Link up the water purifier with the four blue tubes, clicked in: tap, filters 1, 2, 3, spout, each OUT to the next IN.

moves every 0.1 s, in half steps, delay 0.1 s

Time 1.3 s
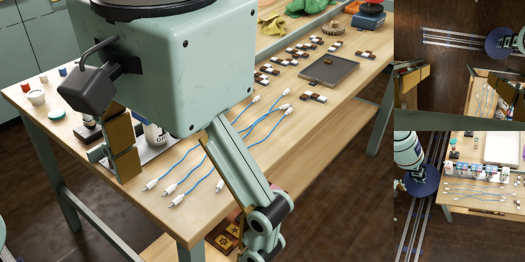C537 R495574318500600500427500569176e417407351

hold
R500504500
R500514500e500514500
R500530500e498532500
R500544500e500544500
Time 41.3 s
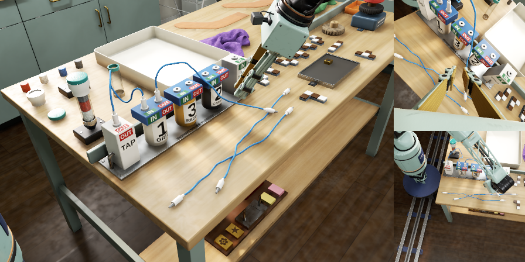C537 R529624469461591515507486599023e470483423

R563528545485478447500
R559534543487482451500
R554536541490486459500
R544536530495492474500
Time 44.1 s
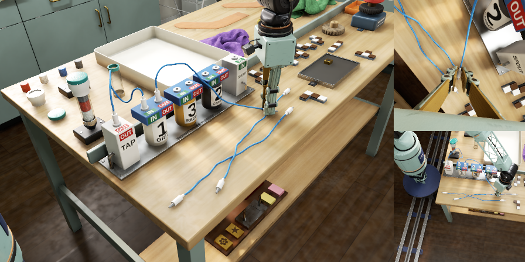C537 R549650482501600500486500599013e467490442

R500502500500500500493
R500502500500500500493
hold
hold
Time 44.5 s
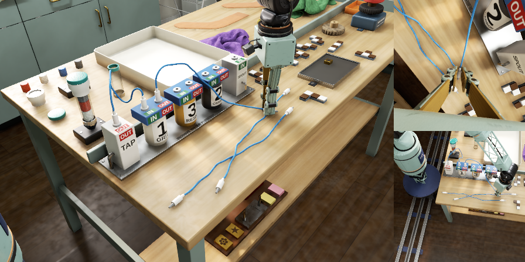C537 R549650482501600500486500599012e467490442

hold
R500486500500502502500
R500468500502504504500
R500446498507512520500
R502438498512522537500
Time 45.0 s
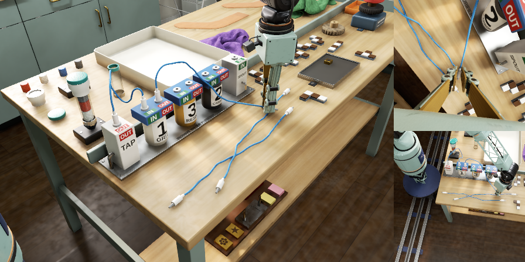C537 R549646482500600500487500599012e466488441

R502440498515528549500
R498444498517530551500
R496446498519530551500
R494448496519530553500
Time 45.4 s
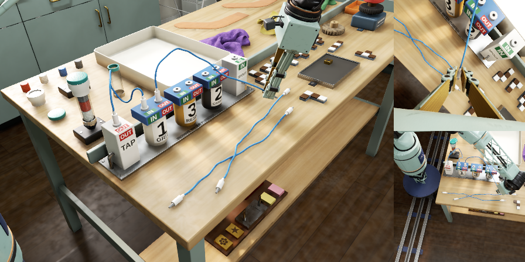C537 R548633482472595511508491599012e475497434

R490450497519530553500
R486452495521530555500
R482452495521532555500
R478456495519532555500
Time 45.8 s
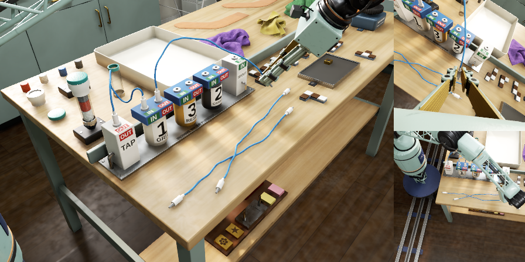C537 R546621481446578531534487593012e487512424

R472458496519532553500
R468458496519530551500
R452458497519528549500
R432458502516524541500
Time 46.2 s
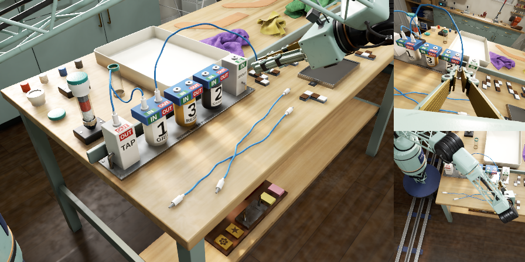C537 R540612481432551553559493581012e493519413

R408468507509512526500
R389484514
R389504522
R403520524
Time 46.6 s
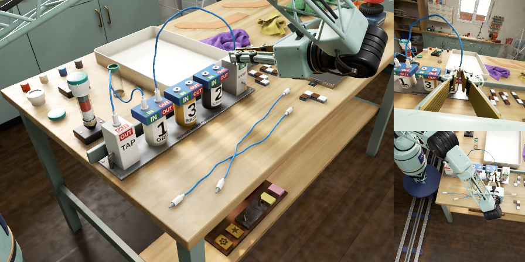C537 R522606483432531566569499572012e488507409

R429526522496496500500
R451522519
R473516512
R488508507
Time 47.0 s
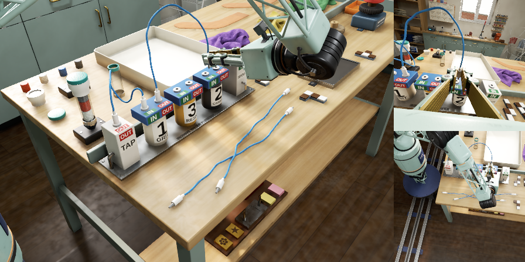C537 R505610487431532565569500573012e483499414

R496504500
hold
hold
R500500500
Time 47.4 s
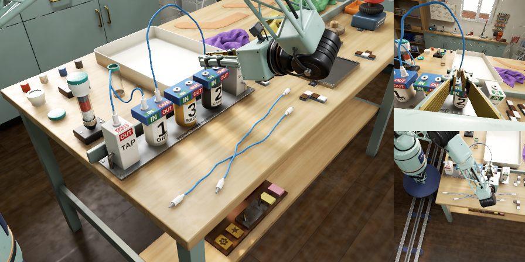C537 R504611488431533564568500573012e482499415

hold
R500504498502500502500
R502508498506500506500
R502510498
R500510500
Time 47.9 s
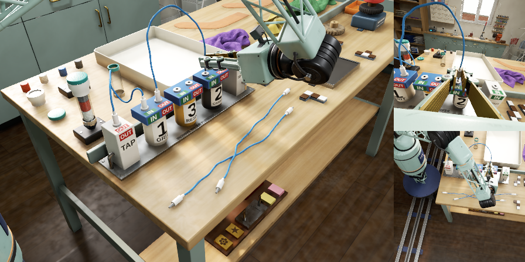C537 R504612488430530565568500573012e483501414

R498508500
R500510500
R500510500
R500510500
